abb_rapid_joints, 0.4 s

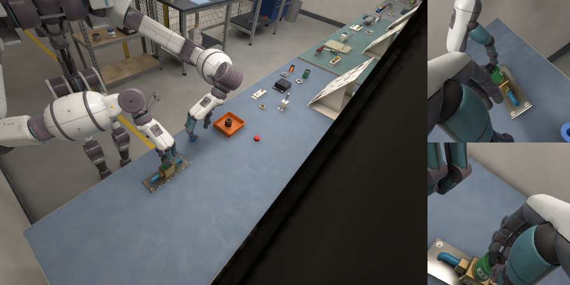R joints 81 23 -71 98 34 -84 62, 749 65 124, -1 0 -100, 99 10 -1, 15, tips 18 40 153, 35 75 154, 10 76 154. L joints 72 41 -41 81 92 -90 -61, 747 244 165, 1 0 -100, 0 100 0, 52, tips 21 -22 153, 30 -94 155, 6 -94 155. Torso joints 519. Camera 1213 -183 804, -43 50 -75, 68 73 9
T_ROB_R: MoveAbsJ [80.7,22.6,-70.8,98.4,34.2,-84.0,62.0], vmax, fine, tool0;
T_ROB_R: g_MoveTo 14.8;
T_ROB_R: Set_thumb [17.6,40.1,152.6];
T_ROB_R: Set_index [34.5,75.0,153.6];
T_ROB_R: Set_middle [10.1,75.6,154.4];
T_ROB_L: MoveAbsJ [71.8,40.9,-40.8,81.5,92.3,-89.7,-60.7], vmax, fine, tool0;
T_ROB_L: g_MoveTo 52.3;
T_ROB_L: Set_thumb [21.3,-21.7,153.1];
T_ROB_L: Set_index [29.7,-94.3,154.7];
T_ROB_L: Set_middle [5.8,-94.4,154.7];
Set_torso [519.0];

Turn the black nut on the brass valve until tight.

T_ROB_R: MoveAbsJ [80.4,21.1,-70.4,97.9,31.8,-88.8,67.6], vmax, fine, tool0;
T_ROB_R: g_MoveTo 0.3;
T_ROB_R: Set_thumb [29.4,72.2,140.5];
T_ROB_R: Set_index [31.5,62.4,149.0];
T_ROB_R: Set_middle [8.2,59.1,146.6];
T_ROB_L: MoveAbsJ [71.8,40.8,-40.8,81.5,92.2,-89.7,-60.6], vmax, fine, tool0;
T_ROB_L: g_MoveTo 52.0;
T_ROB_L: Set_thumb [21.1,-22.4,153.1];
T_ROB_L: Set_middle [5.6,-94.7,154.8];
